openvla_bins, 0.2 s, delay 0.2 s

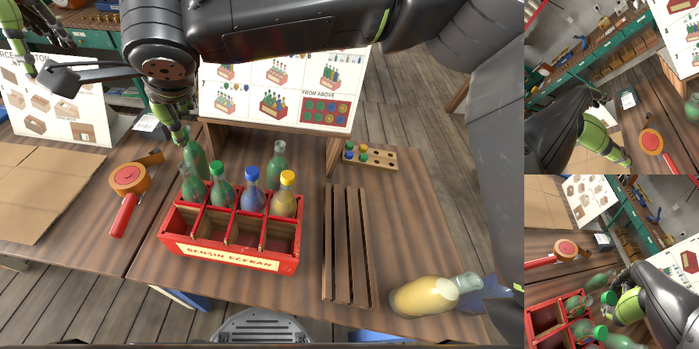R -157 -75 415, 1 62 78, -49 -68 55, 12, tips 15 28 124, 15 66 125, 7 45 62, -10 42 56, -22 42 51. L -385 -218 407, 0 62 78, 1 78 -62, 96, tips 15 12 123, 21 -106 124, 4 -106 125, -13 -107 122, -28 -104 102. Base. Head 0 52. Camera 601, 0 -62 -79

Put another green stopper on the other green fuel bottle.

127 129 129 128 128 128 0 127 129 128 128 128 128 128 128 128 128 129 128 128 128 128 129 128 128 128 128 128 255 128 128 128 128 128 128 128 128 128 128 128 128 128 128 128 128 128 128 128 128
